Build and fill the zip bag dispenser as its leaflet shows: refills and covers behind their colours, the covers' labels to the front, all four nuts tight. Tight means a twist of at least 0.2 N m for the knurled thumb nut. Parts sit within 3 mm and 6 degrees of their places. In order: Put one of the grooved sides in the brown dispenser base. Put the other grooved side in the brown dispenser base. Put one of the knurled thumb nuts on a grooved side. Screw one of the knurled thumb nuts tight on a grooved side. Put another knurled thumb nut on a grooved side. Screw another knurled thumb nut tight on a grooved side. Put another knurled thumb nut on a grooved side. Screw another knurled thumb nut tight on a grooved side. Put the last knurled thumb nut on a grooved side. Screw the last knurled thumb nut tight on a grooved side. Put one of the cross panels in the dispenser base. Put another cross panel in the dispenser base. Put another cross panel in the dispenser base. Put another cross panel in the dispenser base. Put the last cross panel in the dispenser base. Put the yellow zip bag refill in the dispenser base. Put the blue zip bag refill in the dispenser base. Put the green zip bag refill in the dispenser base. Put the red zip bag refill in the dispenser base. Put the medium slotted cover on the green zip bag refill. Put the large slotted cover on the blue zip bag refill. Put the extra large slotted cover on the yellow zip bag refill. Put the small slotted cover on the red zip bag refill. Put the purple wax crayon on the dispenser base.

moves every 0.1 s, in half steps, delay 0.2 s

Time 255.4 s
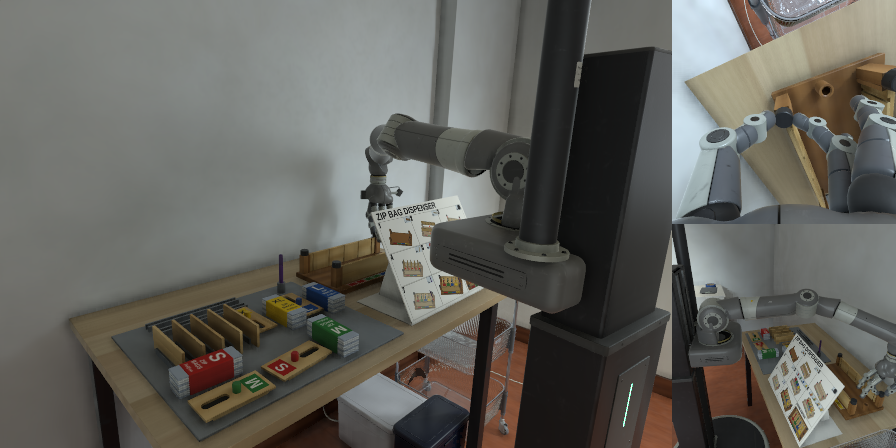C514 R540597630500600500515500401022t500476676i530595676m500521678r470595676e544509533

R498498499500560500500
R498500499500534500500
hold
hold
R498498499500496500500t500508498m500489497
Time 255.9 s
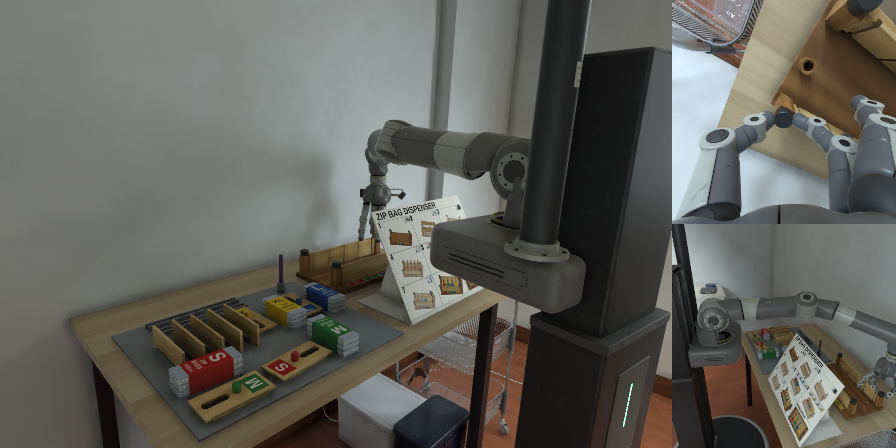C514 R540597630500600500467500405021t500476676i530595676m500521678r470595676e543512533

R498498499500492500500t500503499m500496499
R498500499500480500500t500499500m500501500
R498500499500464500500t500498500m500502500
R498500499500436500500t500497500m500503500
R500500500500412500500t500497500m500504500
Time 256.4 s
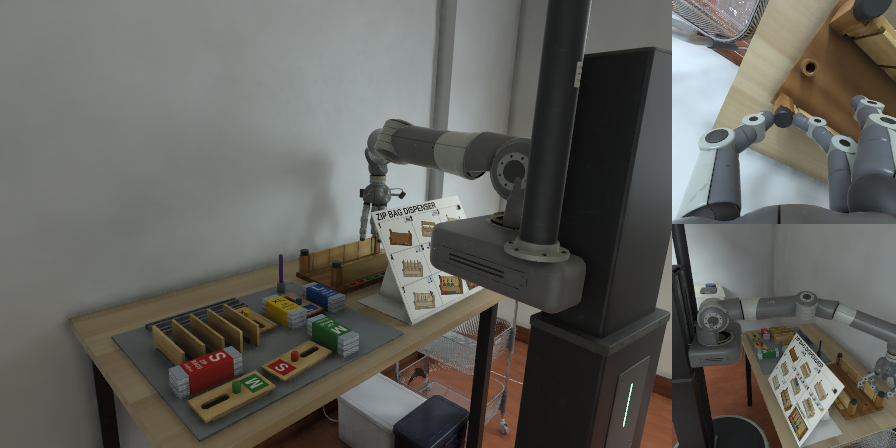C514 R539597630500600500482500402025t500474676i530595676m500522678r470595676e543511533

R504500501500402500500t500497500i500514493m500504500r500513493
R504498501500400500500i500517491m500503500r500520489
R500498500500398500500i500516490r500520488e508490506
R500500500500396500500i500516489r500516489
R502500501500396500500i500513490r500511492
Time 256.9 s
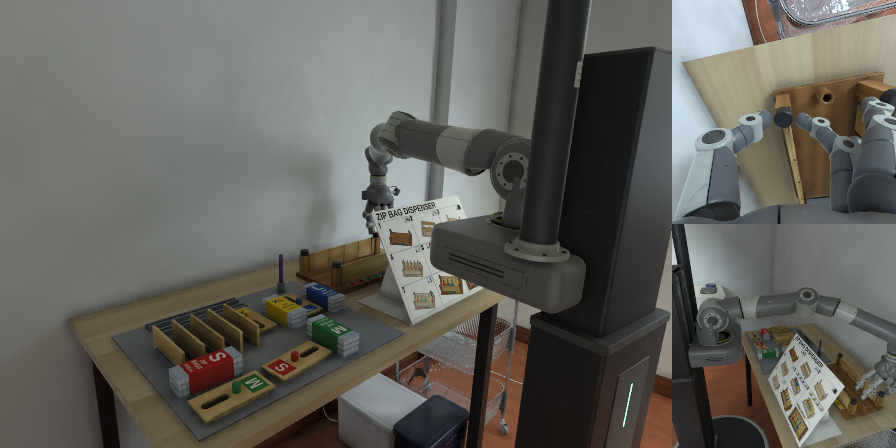C514 R539597630500600500567500426033t500470676i530610668m500527678r470613666e545507534

R502498501500396500500i500509493
R500498500500396500500i500503497r500503497
R498498499500396500500i500504496
R501500498498396499500r500503497
R500500500498394499500i500504496r500503497
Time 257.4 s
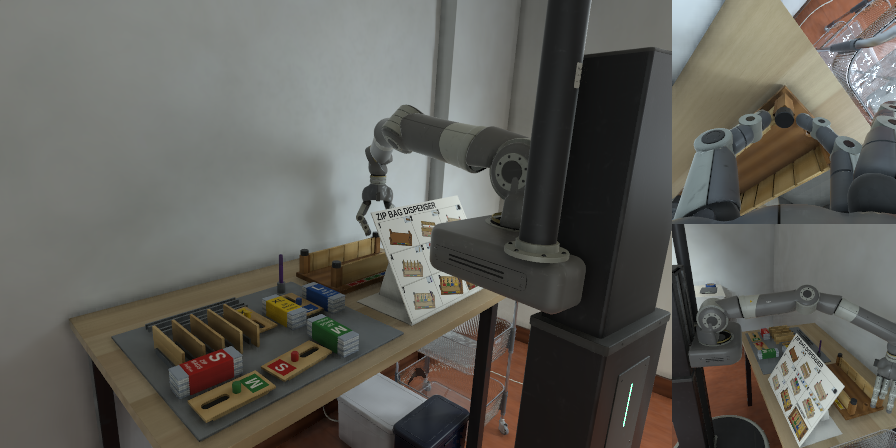C514 R540597630500600500599500516034t500470676i530622660m500527678r470621660e549503535

R500500500499396502500i500503497
R498500499499396502500r500505496e510492503
R498498499500396500500
R498500499500396500500i500503497r500503497
R502500501500396500500
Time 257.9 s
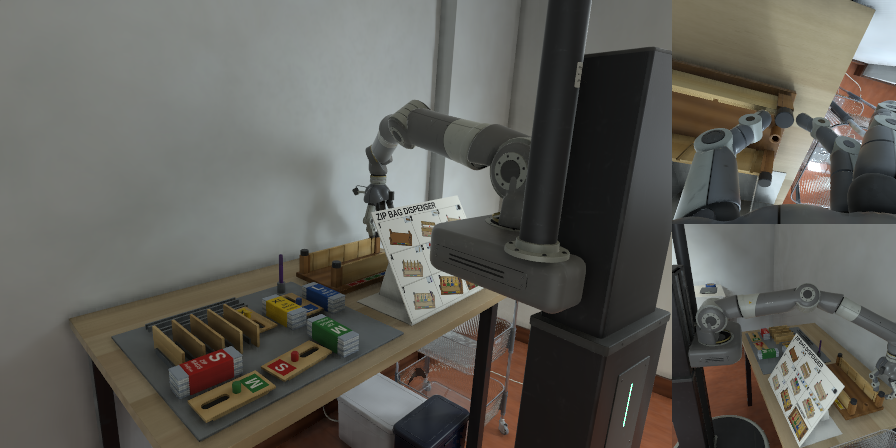C514 R539597630500600500538500592034t500470676i530620661m500527678r470624658e552500536

R502500501500396500500
R500498500500396500500i500503497
R498498499500396500500
R500500500500396500500i500503497
R501500498498394499500i500507494
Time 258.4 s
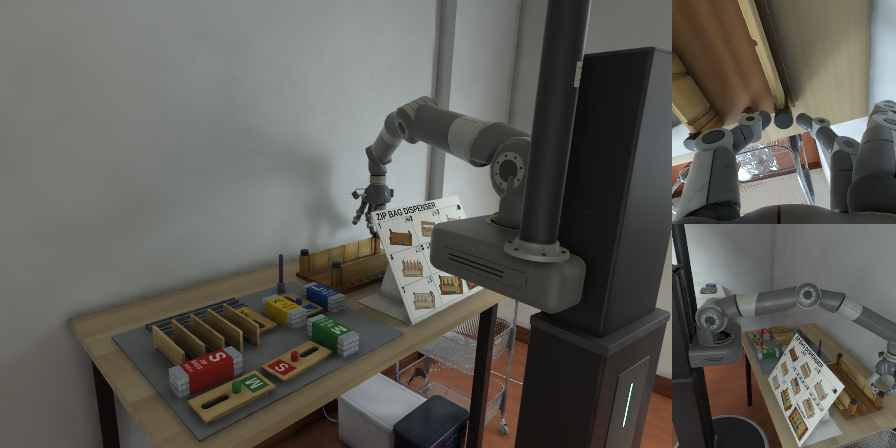C514 R539596630500600500443500582034t500470676i530618663m500527678r470625657e557497538

R503500500498396499500i500507494
R502500501500412500500i500505496
R500500500500434500500i500503497
R500498500500462500500
hold
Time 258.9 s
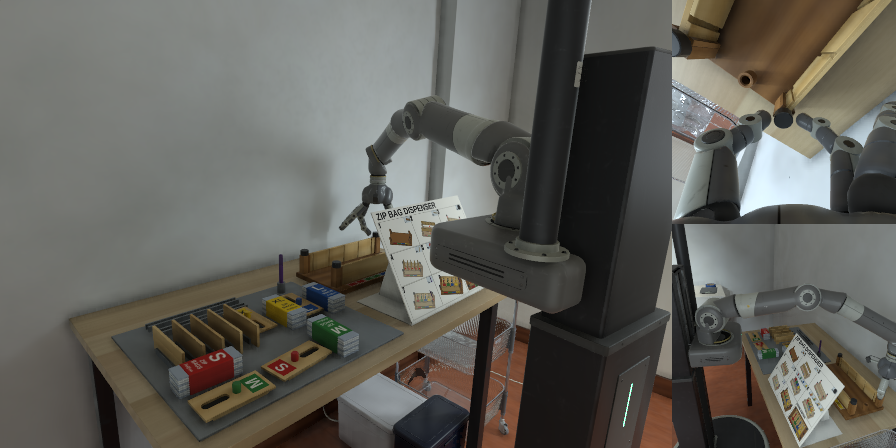C514 R540597630500600500400500509034t500470676i530623659m500527678r470625657e562496539

R500500500i500503497
hold
Rt500503500i500503497m500498500
Rt500507500m500495500
Rm500495500
R500500500500502500500t500507500i500503497m500495500
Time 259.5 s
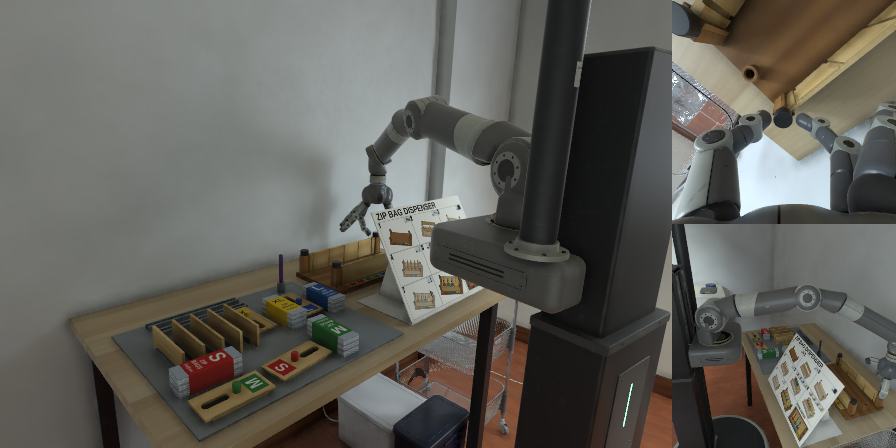C514 R539596630500600500400500503029t500473676i530622660m500525678r470625657e562496540

R498500499500504500500t500501499m500495500
R498500499500522500500t500503499m500497499
R497500500500548500500t500506497i500502498m500493497r500497503e484506495
R498500499500574500500t500510497i500498502m500490496r500493506
R498500499500590500500t500510497i500494505m500489496r500493506
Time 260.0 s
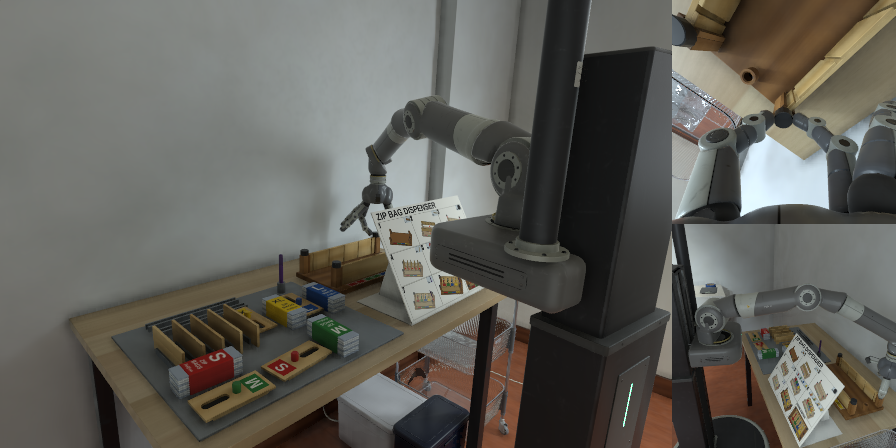C514 R539596630500600500402500522023t500475676i530620661m500521678r470624657e560496539

R498500499500600500500i500493506r500492506
R498500499500602500500i500492506r500492506
R498500499500602500500i500494504m500489496r500492506
R498498499500602500500i500495503r500492505
R500498500500602500500i500496503m500488496r500492505
